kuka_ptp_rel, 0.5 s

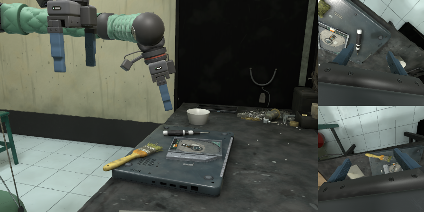R joints 90 50 -82 95 90 -98 45, 831 -310 237, 0 0 -100, 0 100 0, 110. L joints 86 10 -90 67 72 -85 76, 972 -79 111, 24 9 -97, -31 95 1, 84. Torso joints 541. Camera 1162 -847 292, -26 94 -24, 96 27 0

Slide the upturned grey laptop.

R: PTP_REL {A1 0.03, A2 -0.06, A3 0.00, A4 0.05, A5 -0.02, A6 -0.05, A7 0.11}
L: PTP_REL {A1 -0.75, A2 -3.72, A3 0.31, A4 -5.03, A5 -0.64, A6 0.62, A7 -1.19}
